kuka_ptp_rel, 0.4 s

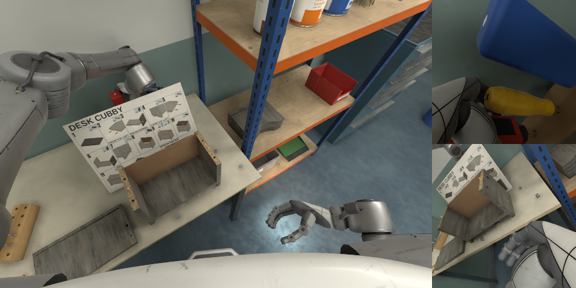R joints 5 82 -81 128 8 12 111, 224 -194 956, -45 84 -30, 84 29 -45, 46, tips 14 20 134, 25 82 135, 6 82 135, -12 83 131. L joints 77 29 -102 40 -121 69 -117, 767 327 941, -25 44 -87, -87 -50 0, 58, tips 13 -14 134, 25 -88 135, 6 -88 135, -11 -89 131. Torso joints 882. Base. Head -5 56. Camera 126 -8 1568, 56 -5 -83, -9 -100 0

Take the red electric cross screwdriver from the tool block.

R: GRIP(46.1)
L: PTP_REL {A1 -0.03, A2 -0.05, A3 0.02, A4 -0.11, A5 0.00, A6 -0.04, A7 -0.06}
L: GRIP(47.8)
L: SET_thumb({thumb_x 1.1, thumb_y -4.9, thumb_z 0.0})
L: SET_index({index_x 0.0, index_y 4.8, index_z 0.0})
L: SET_middle({middle_x 0.0, middle_y 5.0, middle_z 0.0})
L: SET_ring({ring_x 0.0, ring_y 5.3, ring_z 0.0})
